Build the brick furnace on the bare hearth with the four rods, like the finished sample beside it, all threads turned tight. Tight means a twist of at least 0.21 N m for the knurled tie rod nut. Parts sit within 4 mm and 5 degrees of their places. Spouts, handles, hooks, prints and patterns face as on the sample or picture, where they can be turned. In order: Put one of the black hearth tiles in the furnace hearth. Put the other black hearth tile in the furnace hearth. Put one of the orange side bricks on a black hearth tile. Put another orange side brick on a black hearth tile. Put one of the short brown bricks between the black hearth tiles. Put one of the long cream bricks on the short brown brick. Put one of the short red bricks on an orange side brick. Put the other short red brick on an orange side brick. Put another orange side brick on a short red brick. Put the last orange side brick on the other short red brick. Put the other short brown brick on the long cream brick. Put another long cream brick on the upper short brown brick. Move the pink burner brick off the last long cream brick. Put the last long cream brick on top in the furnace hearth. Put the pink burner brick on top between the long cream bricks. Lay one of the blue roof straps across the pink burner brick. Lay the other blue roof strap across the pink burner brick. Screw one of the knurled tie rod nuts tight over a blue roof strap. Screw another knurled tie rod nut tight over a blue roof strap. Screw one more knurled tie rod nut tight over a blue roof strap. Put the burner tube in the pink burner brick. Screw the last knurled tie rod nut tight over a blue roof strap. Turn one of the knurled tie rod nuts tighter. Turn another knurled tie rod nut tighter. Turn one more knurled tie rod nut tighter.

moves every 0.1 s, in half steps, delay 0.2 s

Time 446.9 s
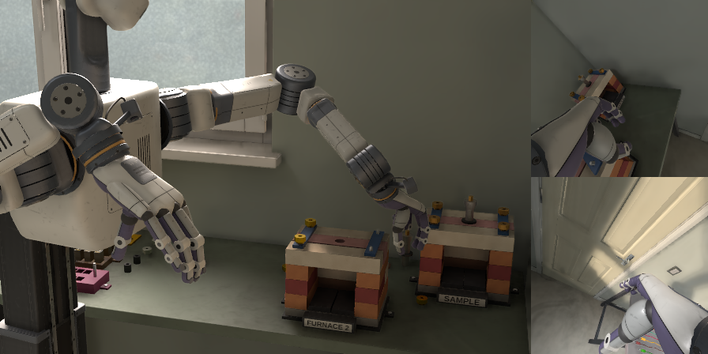C517 R467601485500600500591500459096t515488623i521606624m504606625r487607622l472604602e373591477 L582666654506600494421501438035t515478625i524429626m506428625r490460566l478460559e518590709

L527530568498460496500
L525530567498460496500e503510495
L528530566498460496500e505508492
L528530566498462499500e507510490
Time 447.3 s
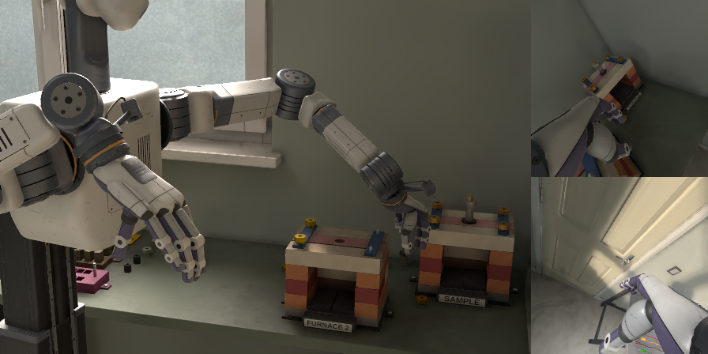C517 R467601485500600500591500459096t515488623i521606624m504606625r487607622l472604602e373591477 L587672668509599494440501420035t515478625i524429626m506428625r490460566l478460559e518593710

L527530565499462497500e508514488
L525528567499462497500e509512487
L525528567499462497500
L527530568499460497500
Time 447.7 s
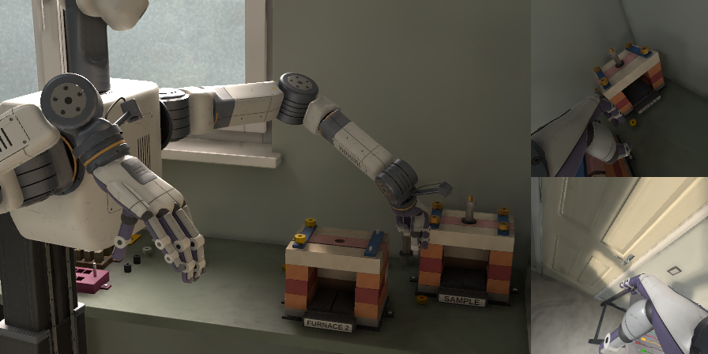C517 R467601485500600500591500459096t515488623i521606624m504606625r487607622l472604602e373591477 L593678681512599496464500407035t515478625i524429626m506428625r490460566l478460559e519595708

L527532565501462496500
L525544557501466496500
L518570543499476497500
L511594527499484497500
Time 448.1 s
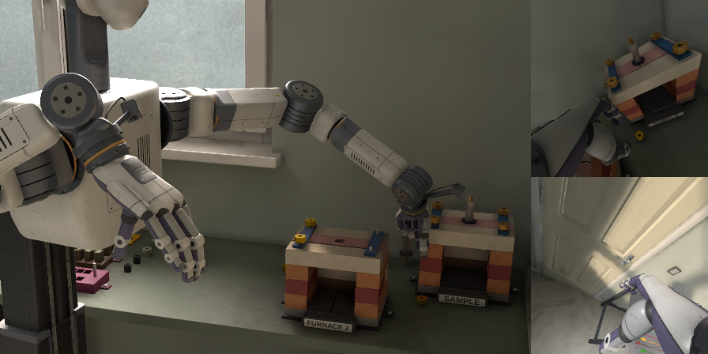C517 R467601485500600500591500459096t515488623i521606624m504606625r487607622l472604602e373591477 L598684695515599499490500401035t515478625i524429626m506428625r490460566l478460559e521599704

L505602511
L501594503e512552453
L498570499500500500500
L500540500
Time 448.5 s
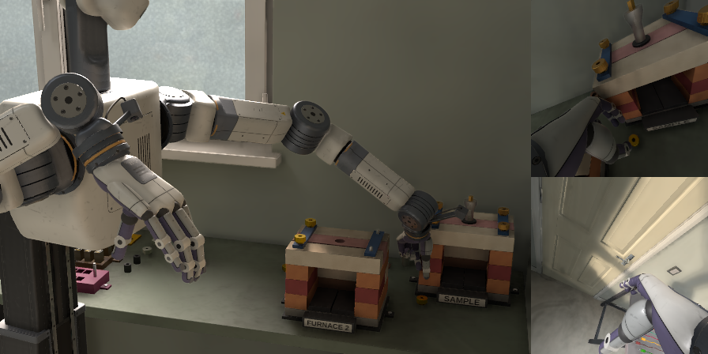C517 R467601485500600500591500459096t515488623i521606624m504606625r487607622l472604602e373591477 L600703700516599500500500400035t515478625i524429626m506428625r490460566l478460559e525610696

L500518500
L500504500
hold
hold
